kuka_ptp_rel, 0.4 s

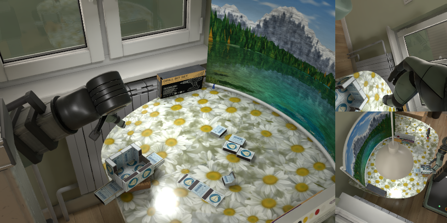R joints 108 115 22 22 52 -113 -123, 66 -420 980, 23 -47 -85, 90 44 0, 35, tips 15 22 125, 21 72 126, 4 71 126, -13 72 122. Torso joints 464. Camera -581 -272 1492, 73 -34 -60, -43 -90 -1

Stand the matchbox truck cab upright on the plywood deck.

PTP_REL {A1 0.00, A2 -0.80, A3 -1.1, A4 -1.1, A5 -0.26, A6 0.50, A7 -0.68}
SET_torso({t1 8.6})
